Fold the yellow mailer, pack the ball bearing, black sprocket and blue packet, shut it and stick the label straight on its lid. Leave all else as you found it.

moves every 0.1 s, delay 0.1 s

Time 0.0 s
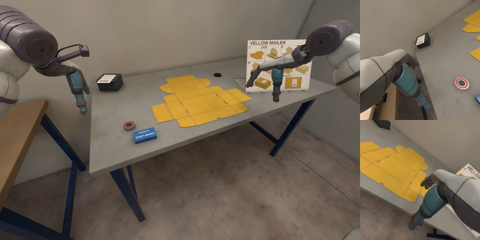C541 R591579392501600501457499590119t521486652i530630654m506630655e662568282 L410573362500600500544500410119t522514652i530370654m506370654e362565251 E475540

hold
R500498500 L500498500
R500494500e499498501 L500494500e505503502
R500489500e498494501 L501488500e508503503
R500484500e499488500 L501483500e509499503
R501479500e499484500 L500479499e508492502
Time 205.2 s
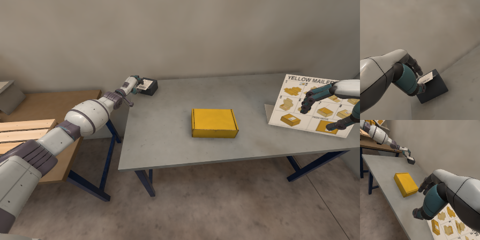C550 R614587327492599511441486580061t521517653i530598655m506599654e669525195 L429652455524569568477572435025t522465653i530419654m506420654e380609296 E503549

Lt499498500
L500501499499500500500
Lt500498500i500501500m500501500
Lt500500501
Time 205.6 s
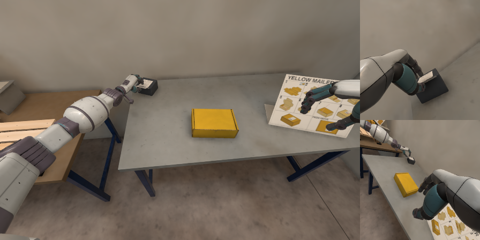C550 R614587327492599511441486580061t521517653i530598655m506599654e669525195 L429651456523572566477570432021t521463653i530421654m506421654e379606297 E503549

L500501500t500497500i500504500m500504500
Lt500495500m500504500
Lt500494500i500504500m500505500
Li500504500m500505500
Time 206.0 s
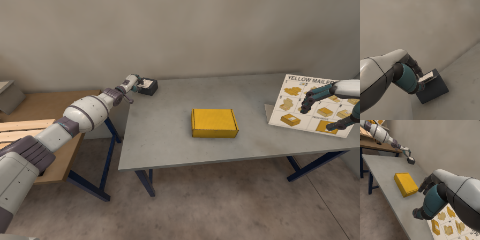C550 R614587327492599511441486580061t521517653i530598655m506599654e669525195 L429651456523572566477570432014t521460653i530425654m506425654e379606298 E503549

Lt500495500i500504500m500505500
Lt500495500i500505500m500505500
Lt500495500i500505500m500505500
Lt500495500i500505500m500505500
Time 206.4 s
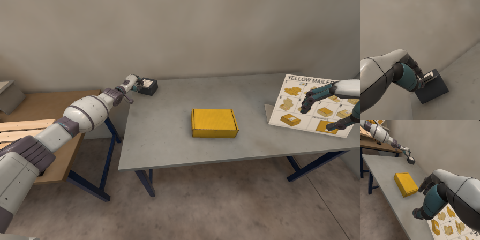C550 R614587327492599511441486580061t521517653i530598655m506599654e669525195 L429651456523572566477570432002t521454653i530430655m506431654e379606298 E503549

Lm500501500
Lt501493497i500503498m500501498
Lt501487495i500507497m500503498
Lt502483493i499510495m501506497
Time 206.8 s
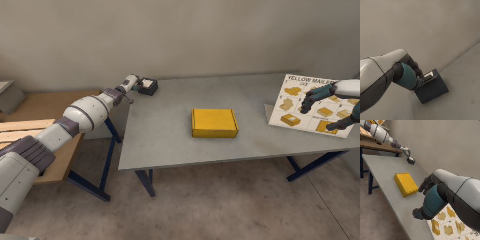C550 R614587327492599511441486580061t521517653i530598655m506599654e669525195 L429652456523572566477569432000t522451653i530433654m506433654e379606298 E503549

Lt501485495i499510496
hold
hold
L502496504496500501500
L503490508493500503500i500510496
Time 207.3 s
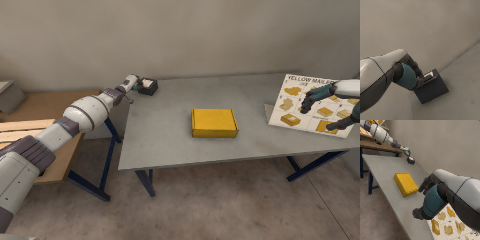C550 R614587327492599511441486580061t521517653i530598655m506599654e669525195 L429651456523572566477570432000t521449653i529433654m506433654e379606298 E503549

L504483512491500504500
L504481513489500504500
L505473516487500504500e497442531
L505467517486500505500e502441532
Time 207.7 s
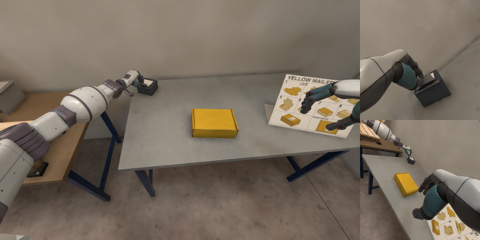C550 R614587327492599511441486580061t521517653i530598655m506599654e669525195 L430647459520580557474560425000t521449653i530433654m506434654e377594305 E503549

L505464516485500506500e508448529
L506461515485500505500
L506452514488500504500
L505449511491501503500
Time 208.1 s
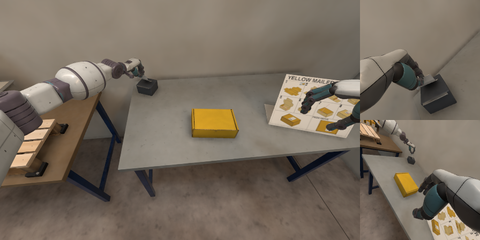C550 R614587327492599511441486580061t521517653i530598655m506599654e669525195 L432633465514590540471543414000t522448652i530433654m506434654e380573316 E503549

L502466506494500502500
L501486502497500501500t501492497i500507498m500503499
Li500507497m500504498
hold
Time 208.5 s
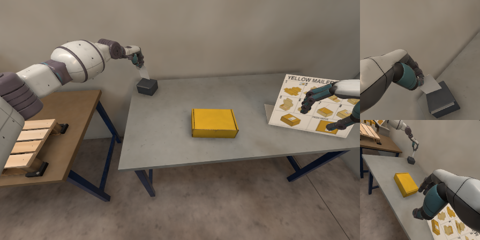C550 R613587327492599511441486580061t521517653i530598655m506599654e669525195 L433620468511594532469534411000t522448653i530434654m506434654e383565321 E503549

Li499506498
Lm500503499
hold
L501500500
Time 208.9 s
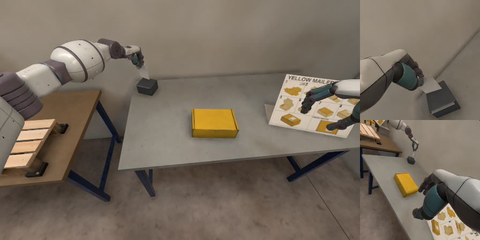C550 R614587327492599511441486580061t521517653i530598655m506599654e669525195 L433620468511594532469534411000t522449652i530434654m506434654e383565321 E503549

L501500500
hold
hold
R497504508499497499500 L510496492501499500500
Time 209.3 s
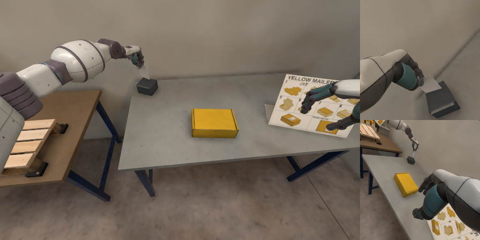C550 R614587327492599511441486580061t521517653i530598655m506599654e669525195 L433620468511594532469534411000t522449652i530434654m506434654e383565321 E503549

R493509516499495499500 L521492483501498500500e487492493
R490515525498492498500 L533490474501497500500
R488517530498490497500 L540489469501497500500t501490496i500507497m500504498
R487518534498489497500 L544490466501497500500t502488496i500508497m500505498
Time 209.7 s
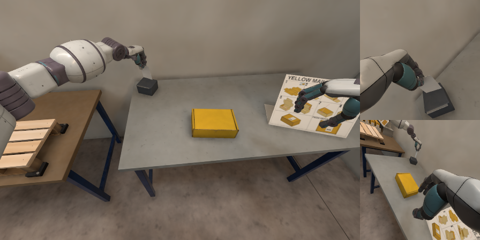C550 R611590332493599509436488576061t521517653i530598655m506599654e671531204 L441617462510594534472535411000t522449652i530434654m506434654e379563319 E503549

R486518534498489497500 L544490465501496500500t502486495i500509496m500505497
R486518533498489497500 L543493465501496500500
R486518533498489496500 L544493464502497500500i499509496m501505498e500509498
R486518533498489496500 L544496464501497500500e503508500
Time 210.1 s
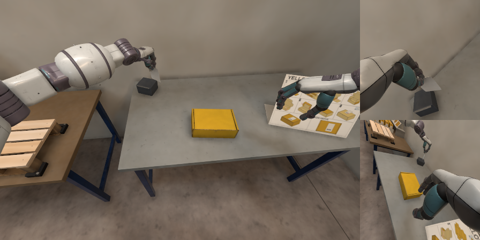C550 R606597346495600505424493565061t521517653i530598655m506599654e672547224 L458613448508593536476537410000t522448652i530435654m505435653e376567315 E503549

R486518533498489497500 L545496464501497500500e507509502
R486518533498489497500 L545499464501497500500e510512504
R486518533498489497500 L544499464501497500500e512512505
R486518533498489496500 L544500464501497500500e515512507
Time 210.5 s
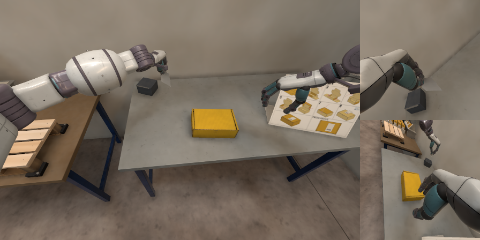C550 R599606361500600500414499551061t521517653i530598655m506599654e665564250 L478611432506592539481540410000t522448652i530434654m506436653e379572316 E503549

R486517533499490496500 L544499464501497500500e519511509
R485518533498490496500 L544502464501496500500e521512510
R486519532498489497500 L544502464501496500500e524513511
R486518533498489497500 L544502464501497500500e527513511
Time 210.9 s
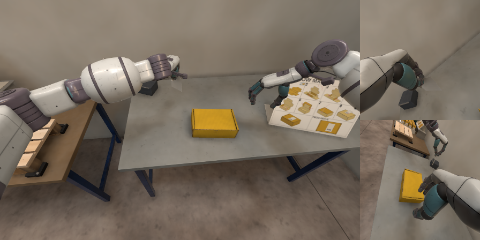C550 R595612372504600498408504539061t521517653i530598655m506599654e658570264 L494611419505591541485541410000t522448652i530434654m506436653e385576319 E503549

R486519533498489497500 L544503464501497500500e529513511
R485518533498489496500 L544503464501497500500e533513512
R486518531499490496500 L544504464501497500500e536513512
R489514526499492497500 L544503464501497500500e538513511
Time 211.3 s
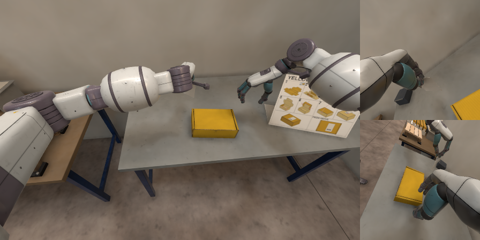C550 R589620386508600495403509523061t521517653i530598655m506599654e647575282 L512611404504590543490543410000t522448652i530434654m506436653e396581323 E503549

R492510519500494498500 L544502463501497500500e541513511
R496505510500496498500 L544503463501497501500e544513510
R499503503 L544503463501496501500e547513509
L545501464502496500500e549511507
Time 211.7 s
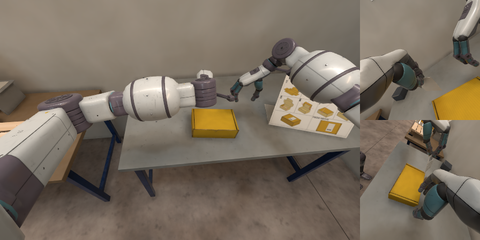C550 R585625393512599494402512514061t521517653i530598655m506599654e638577291 L529613390503589545494545411000t522448652i530434654m506436653e412587327 E503549

L543502464501497500500e548511506
L536503470501498500500e541509504
L525501479501498500500e531506502
L513500490
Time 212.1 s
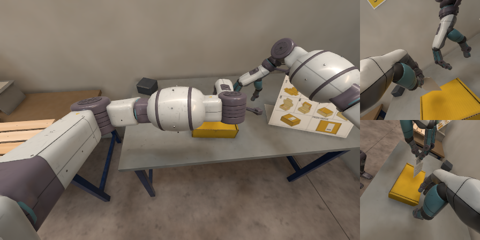C550 R585625394512599495402513514061t521517653i530598655m506599654e638577292 L546613376501589546498546411000t522448652i530434654m506436653e430592330 E503549

Lt500493498i500507498m500502499
L500501500
hold
Lt500492497
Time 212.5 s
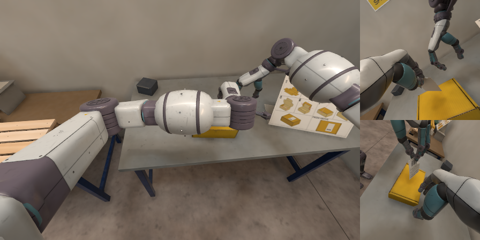C550 R586625394512599495402513514061t521517653i530598655m506599654e638577292 L549614374500588547499547412000t522448652i530435654m506436653e435592330 E503549

hold
R500501500 L500502500501499499500t501491497
R500503499 L501505500504497497500
R501505499 L501510501508494495500
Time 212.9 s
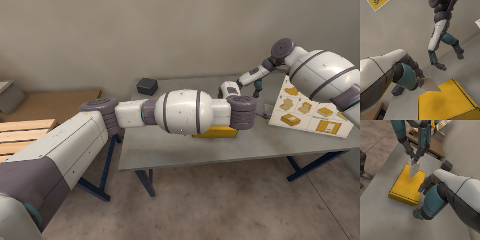C550 R586625394512599495402513514061t521517653i530598655m506599654e638577292 L549613374501588547500547412000t522449652i531435654m506436653e435593330 E503549

R502506499 L502513502511492494500t501490497i499507497
R502506499 L502516502513491493500
R501507498500501500500 L503516502513490492500t501488496i499508497m500503499e513516493
R501507498 L503517501513490492500t501487495i499510496m500504498e515515493
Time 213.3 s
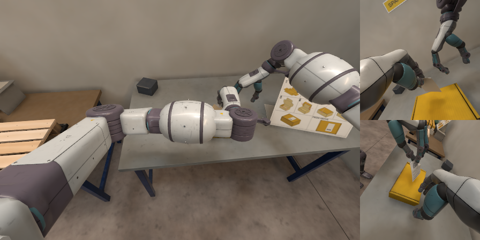C550 R586627394512599495402513514061t521517653i530598655m506599654e638577291 L550618375502581559512558420000t522448653i530435654m506436653e438599327 E503549

R501508499 L504515501514490492500t501486495
R501507499 L503516502514490493500i499511496e517522487
R501507499 L503516502513491493500t502486495e518529481
R501506499 L502515502512492493500e516530479
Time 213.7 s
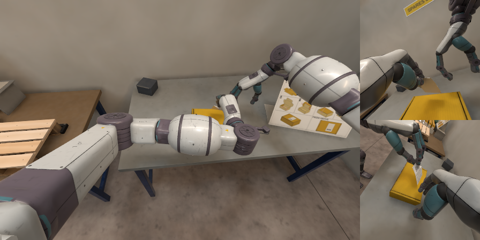C550 R586630393512599495402513515061t521517653i530598655m506599654e639579290 L551624376501568573530569435000t521448652i530435654m505436653e444606323 E503549

R501505499 L502511501509493495500e514525482
R500504499 L501508501506496497500e510516488
L501503500503498499500t502488496i500510496m501503499
R500500500 L500501500t501491497i500508497m501502499
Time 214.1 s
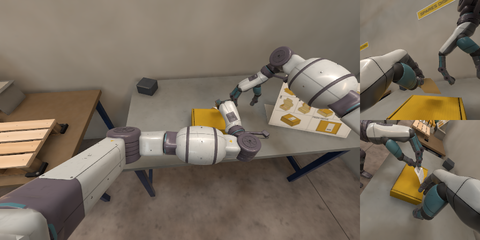C550 R587632392512599495402513515061t521517653i530598655m506599654e639579290 L552628377499559581541574447000t521448652i530435654m505436653e449616316 E503549

hold
hold
hold
R502500500 L501510502e500511491
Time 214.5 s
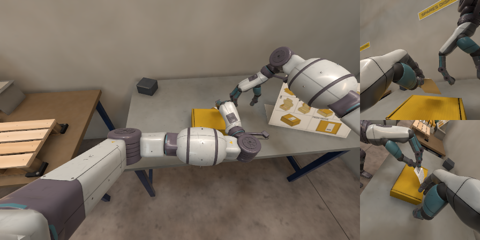C550 R587632393512599495402513515061t521517653i530598655m506599654e639580290 L552628377498558582541575448000t522448653i530435654m506436654e450616316 E503549

R503500500 L501520504e501522482
L501525501t501490497m500503499e501528477
R499500499 L500520498501500499500t501488496i499509496m500504499e501524478
R490501492 L500518493t502486495i499511495m500504498e500519481
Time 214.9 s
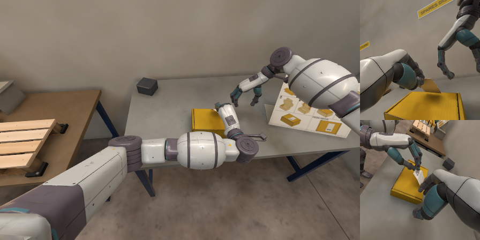C550 R588632392512599495402513515061t521517653i530598655m506599654e639579289 L552634378498558581541575448000t522448653i530435654m506436654e451623310 E503549

R480504486 L500519490t501488496i499510496m500503498e500519480
R469509488e500505498 L500520488t501491497i499508497m500502499e500521478
R462512495e493506506 L500519489e500517481
R461518500 L500516493
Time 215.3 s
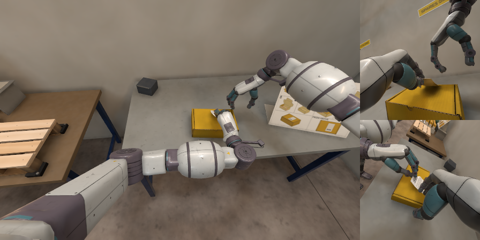C550 R578634389512599495402513515061t521517653i530598655m506599654e638581289 L552643374499558582542575448000t521448653i530435654m505436654e451633300 E503549

R466523501 L499514496
R480518501500500501500 L499510497
R493507500
L500502500t502490497i499510496
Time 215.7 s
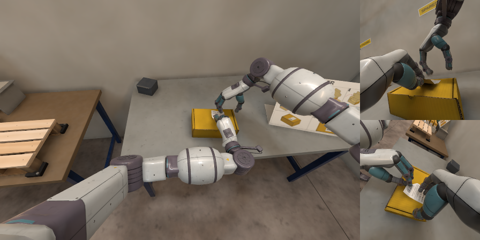C550 R567642388512599495402513514061t521517653i530598655m506599654e635585291 L553647371499557582542575448000t521447652i530434654m505437654e451634298 E503549

Lt502488496i499511496m501503499
R499501501 L500501501t502487495i499512495m501503498
R497502503 L499498503
R496503505 L500495504
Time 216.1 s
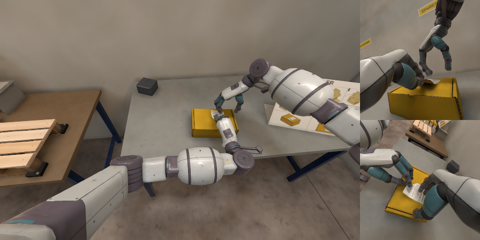C550 R567642389512599495402512515061t521517653i530598655m506599654e635585291 L552648372499557582542575449000t521447652i530434654m506436654e451634298 E503549

R496504507 L500492505
R496504506 L500491505
R497503503 L500494503
hold
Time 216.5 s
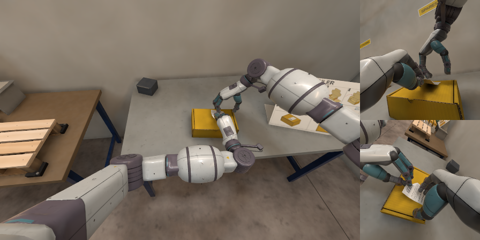C550 R565643391512599495402512515061t521517653i530598655m506599654e632586293 L552645373499557582542575448000t521447652i529435654m506437653e451633299 E503549

hold
R500500500
R500502501
R500508501
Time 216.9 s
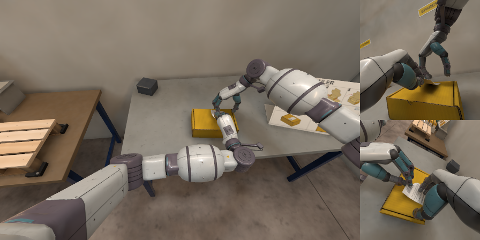C550 R565643391512599495402512515061t521517653i530598655m506599654e632586294 L552644373499557582542575448000t521447652i529435654m506437653e451633299 E503549

R500515500
R500520499
R500519498
R500513498
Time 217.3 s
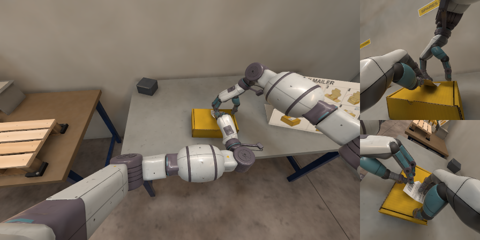C550 R565648391512599495402512515061t521517653i530598655m506599654e631588293 L552644373499557582542575448000t521447652i529435654m506437653e451633299 E503549

hold
hold
Li500513495m500501500
Ri502503501m500501501
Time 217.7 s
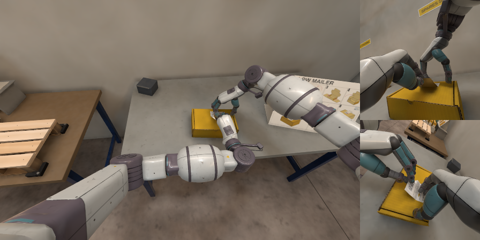C550 R565650392510599496402511515059t521517653i529597654m506598654e631589293 L552645374499557582542575448000t522447652i529434654m506438653e451633300 E503549

R501509498
R501511498 Lt501490497i499510496
Lt500497499i499503499m500501500
Ri502505500 Lt500501500i499500500m500499500
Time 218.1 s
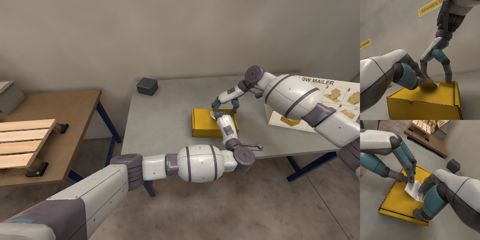C550 R565650392510599496402510515059t521518653i529596654m506597654e631590293 L552645374499557582542575448000t522447653i531434655m506438653e451634300 E503549

Rm499503502 Li500499500
Ri502506501 Lt500501500m500498500
Lt500502500i500499499m500498500
Ri502507501 Lt499504500i500498499m500495500
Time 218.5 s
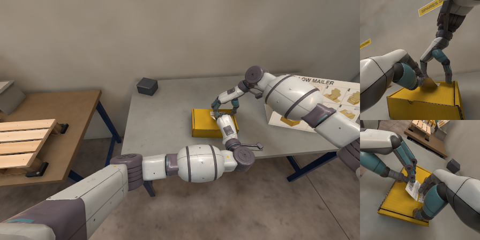C550 R565650392509599496402510515059t521518653i529596654m506597654e631590293 L552645374499557582542575448000t522448652i530432655m506437653e451633300 E503549

Ri503507501m499503502 Lt499510501i500493500m500489501
Rm499504502 Lt499514500i500491500m500486501
Ri503508500 Lt500514500i500494500m500488501
Ri502508500 Lm500496501
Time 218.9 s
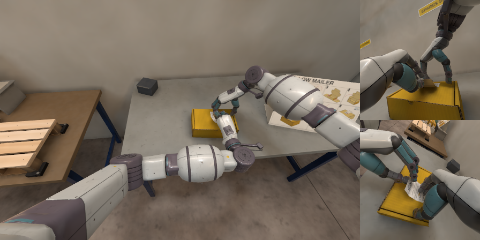C550 R565650392509599496402510515059t521518653i530597655m506597654e632590293 L552645374499557582542575448010t520457653i530426654m506427653e451633300 E503549

Lt501500501m500501501
Ri500503501 Lt501496501
Ri499502501m500505503
Ri499501501 Lt500501500i499497501m500497500
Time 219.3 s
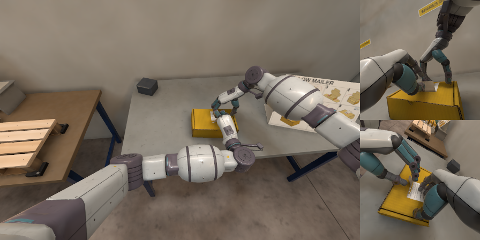C550 R565650391510599497402510515062t521518653i532602655m505597654e632590293 L553644374499557582542575448018t521462653i530423654m506423655e451633300 E503549

Ri499500500 L500500502t500506500i499493501m500493500
L499500503t500509500i500491500m500491500
R502511503i498499499m501506502 L499499504
R502511506i498499499 L499498504
